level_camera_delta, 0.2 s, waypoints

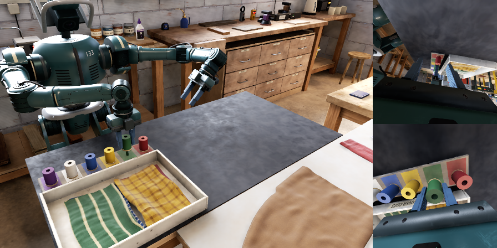R -211 572 849, -1 100 0, 81 1 59, 36. L 16 481 1039, -56 76 -32, 50 0 -87, 58. Base. Camera 651, 1 50 87, 100 -2 0

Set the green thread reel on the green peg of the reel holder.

R500506500500500500493 L500500500 B500500500
